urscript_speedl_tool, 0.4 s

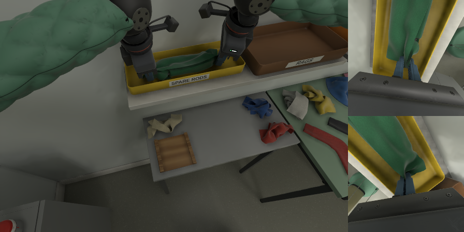R 131 341 409, -11 97 22, 17 -20 96, 2. L -82 341 355, 2 97 23, 27 22 -94, 13. Base. Camera 748, -2 85 52, 100 3 0

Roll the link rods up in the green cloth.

speedl(in_tool([-0.001, -0.005, 0.004, 0.02, 0.01, 0.01]), a=5) # right
rq_move(252) # right
speedl(in_tool([-0.001, 0.005, 0.005, -0.01, -0.01, 0.00]), a=5) # left
rq_move(239) # left
set_base([0.000, 0.000, 0.000])
